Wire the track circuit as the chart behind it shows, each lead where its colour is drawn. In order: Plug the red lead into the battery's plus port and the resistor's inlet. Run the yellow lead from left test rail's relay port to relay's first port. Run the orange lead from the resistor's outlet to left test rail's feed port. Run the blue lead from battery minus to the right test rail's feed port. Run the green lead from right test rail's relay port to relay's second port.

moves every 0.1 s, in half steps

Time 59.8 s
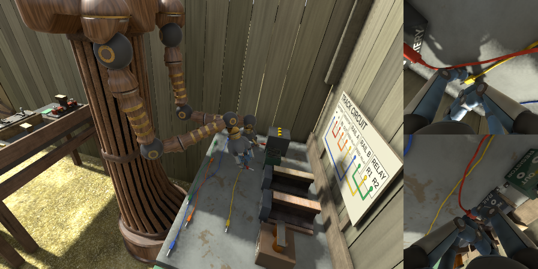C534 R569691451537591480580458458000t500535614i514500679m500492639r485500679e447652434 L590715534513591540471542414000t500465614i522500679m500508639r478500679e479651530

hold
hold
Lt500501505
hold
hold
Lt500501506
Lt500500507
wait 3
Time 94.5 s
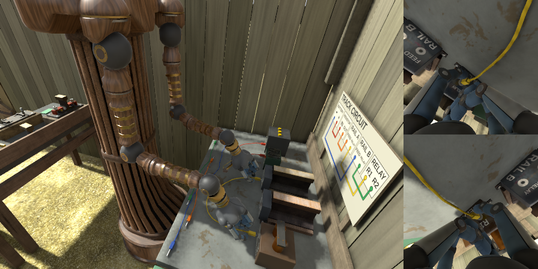C534 R556706364559579482575438475000t500535615i522500679m501493640r478500679e425654430 L581706443558579480425561526000t500465614i523500679m500508639r478500679e468653533

Lt500501506
Rt500499506 Lt500501507
Li493500499r507500499
Rt500499507 Li493500500r507500500
Li493500500r507500500
Li493500499r507500499
Lt500501505i492500498r508500498
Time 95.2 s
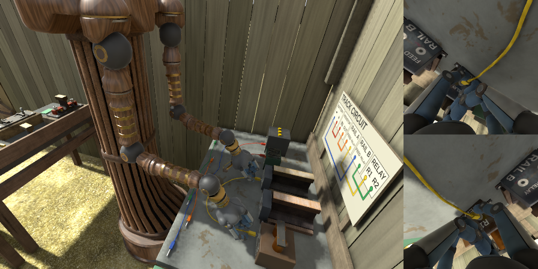C534 R556706364559579482575438475000t500535615i522500679m501493640r478500679e425654430 L581706443558579480425561526000t500465614i515500679m500508640r486500679e468653533

Rt500499505 Li491500497r509500497
Li493500498
Lt500501506i490499496r510499496
Rt500499506 Lt500500507i489498495r511499495
Li487498492r513498493
Rt500500507 Li486497491r514498491
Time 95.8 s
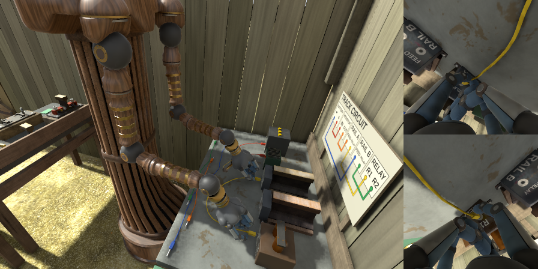C534 R556706364559579482575438476000t500535614i522500679m501492639r478500679e425654430 L581706444558579480425561526000t500465614i511500679m500508639r490500679e468653533

Lr514498491
Lr514498491
Rt500499507i493500499r507500499
Rt500499505
Ri493500500r507500500
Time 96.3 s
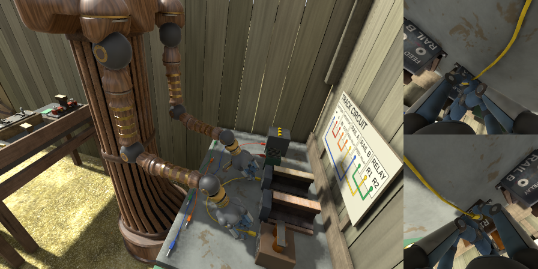C534 R556706364559579482575438475000t500535615i518500679m500493640r482500679e425654430 L581706443558579480425561526000t500465615i511499679m500507640r491499678e468653533

Ri493500499r507500499
Rt500499506i493500499r507500499
Ri491500497r509500497
Rt500499507
Ri490501495r510500495
